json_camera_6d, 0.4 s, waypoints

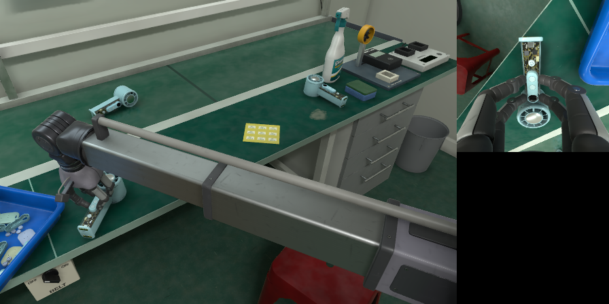R -344 122 880, 2 66 75, -99 -12 13, 17, tips 18 -17 146, 18 16 145, -18 17 147, -18 -18 147. Camera 708, -1 -78 -62
{"arm": {"position": [-0.344, 0.122, 0.880], "rotation": [-0.171, 0.746, -0.644, -0.985, -0.117, 0.126], "gripper": 0.017, "thumb": [0.018, -0.017, 0.146], "index": [0.018, 0.016, 0.145], "middle": [-0.018, 0.017, 0.147], "ring": [-0.018, -0.018, 0.147]}}

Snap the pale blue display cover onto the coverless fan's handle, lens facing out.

{"arm": {"position": [-0.344, 0.122, 0.880], "rotation": [-0.168, 0.749, -0.641, -0.985, -0.112, 0.128], "gripper": 0.022, "thumb": [0.018, -0.020, 0.146], "index": [0.018, 0.019, 0.145], "middle": [-0.018, 0.021, 0.147], "ring": [-0.018, -0.022, 0.147]}}
